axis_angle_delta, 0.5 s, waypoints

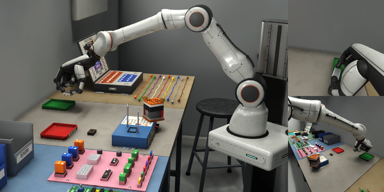R 521 -630 901, 36 12 -92, 32 -95 0, 17, tips 24 39 155, 25 91 157, 9 63 90, -14 60 80, -31 59 73. Base. Camera 1483 868 1434, -66 -69 -29, -73 69 1

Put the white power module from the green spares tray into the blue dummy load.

position: 0.4 9.2 2.0; rotation: 0.03 0.05 -1.00 14.8; gripper: 0.2; thumb: 0.0 0.9 -0.3; index: 0.1 -0.8 -0.3; middle: 0.0 0.0 0.0; ring: 0.0 0.0 0.0; little: 0.1 0.0 0.0
base: 0.0 0.0 0.0
